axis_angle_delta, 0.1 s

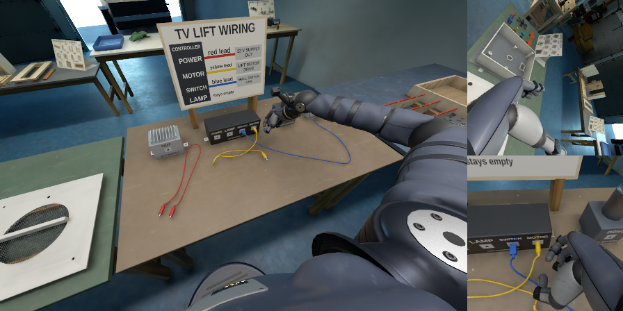R 584 -358 97, 5 51 -86, 88 -42 -20, 13, tips 17 27 106, 18 67 107, 6 43 74, -10 40 66, -21 39 60. L 452 470 479, 99 10 -11, 13 -91 40, 96, tips 15 12 123, 21 -106 124, 4 -106 125, -13 -107 122, -28 -104 102. Base. Head -22 49. Camera 122 -28 561, 60 -24 -76, -37 -93 0

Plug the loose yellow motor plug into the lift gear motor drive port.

right position: -0.3 0.1 -0.2; rotation: 0.01 -0.12 0.99 9.1; gripper: 1.3; thumb: 0.0 0.0 0.0; index: 0.0 0.0 0.0; middle: 0.0 0.1 0.0; ring: 0.0 0.0 0.0; little: 0.1 0.0 0.0
left position: 0.0 0.0 0.0
